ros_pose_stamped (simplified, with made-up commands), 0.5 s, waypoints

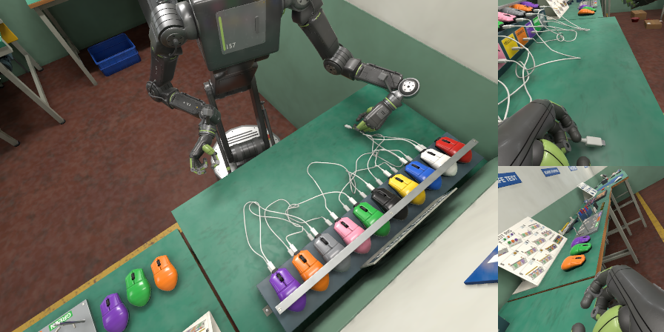R 409 -257 102, 92 16 -35, 17 -99 -1, 10, tips 18 29 106, 18 64 107, 6 43 74, -10 40 66, -22 39 60. L 376 377 22, -40 -30 -87, -60 80 1, 9, tips 18 -30 106, 18 -64 107, 6 -44 74, -10 -41 66, -21 -39 60. Base. Camera 841 -230 855, -47 13 -87, 35 93 -5
right_pose: {position: {x: 0.4094, y: -0.2575, z: 0.1016}, orientation: {x: -0.819, y: -0.068, z: -0.567, w: 0.051}}
right_gripper: {position: 0.0096}
right_thumb: {thumb_x: 0.0175, thumb_y: 0.0292, thumb_z: 0.1059}
right_index: {index_x: 0.0181, index_y: 0.0640, index_z: 0.1072}
right_middle: {middle_x: 0.0060, middle_y: 0.0435, middle_z: 0.0744}
right_ring: {ring_x: -0.0098, ring_y: 0.0405, ring_z: 0.0661}
right_little: {little_x: -0.0217, little_y: 0.0392, little_z: 0.0599}
left_pose: {position: {x: 0.3765, y: 0.3765, z: 0.0220}, orientation: {x: 0.307, y: -0.915, z: 0.079, w: 0.247}}
left_gripper: {position: 0.0093}
left_thumb: {thumb_x: 0.0175, thumb_y: -0.0297, thumb_z: 0.1059}
left_index: {index_x: 0.0179, index_y: -0.0643, index_z: 0.1074}
left_middle: {middle_x: 0.0062, middle_y: -0.0437, middle_z: 0.0740}
left_ring: {ring_x: -0.0096, ring_y: -0.0405, ring_z: 0.0659}
left_little: {little_x: -0.0213, little_y: -0.0390, little_z: 0.0595}
base: {forward: 0.0000, left: 0.0000, turn_left: 0.000}

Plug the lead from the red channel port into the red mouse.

right_pose: {position: {x: 0.4095, y: -0.2576, z: 0.1015}, orientation: {x: -0.819, y: -0.068, z: -0.567, w: 0.051}}
right_gripper: {position: 0.0098}
right_thumb: {thumb_x: 0.0175, thumb_y: 0.0290, thumb_z: 0.1060}
right_index: {index_x: 0.0180, index_y: 0.0641, index_z: 0.1072}
right_middle: {middle_x: 0.0060, middle_y: 0.0435, middle_z: 0.0745}
right_ring: {ring_x: -0.0096, ring_y: 0.0405, ring_z: 0.0659}
right_little: {little_x: -0.0212, little_y: 0.0393, little_z: 0.0595}
left_pose: {position: {x: 0.3734, y: 0.3519, z: 0.0027}, orientation: {x: 0.144, y: -0.954, z: 0.035, w: 0.259}}
left_gripper: {position: 0.0120}
left_thumb: {thumb_x: 0.0175, thumb_y: -0.0277, thumb_z: 0.1059}
left_index: {index_x: 0.0179, index_y: -0.0663, index_z: 0.1074}
left_middle: {middle_x: 0.0061, middle_y: -0.0435, middle_z: 0.0732}
left_ring: {ring_x: -0.0096, ring_y: -0.0405, ring_z: 0.0660}
left_little: {little_x: -0.0208, little_y: -0.0392, little_z: 0.0590}
base: {forward: 0.0000, left: -0.0001, turn_left: 0.000}
